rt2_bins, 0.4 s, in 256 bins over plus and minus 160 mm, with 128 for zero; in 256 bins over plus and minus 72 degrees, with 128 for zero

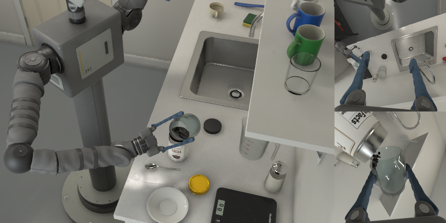R 582 -15 200, 47 86 20, -75 27 60, 84. L 324 241 538, 0 0 -100, 0 100 0, 124. Camera 1121 -766 1276, -43 52 -73, 76 65 2

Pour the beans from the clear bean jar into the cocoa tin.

0 122 130 128 123 113 128 103 128 128 128 128 128 128 0
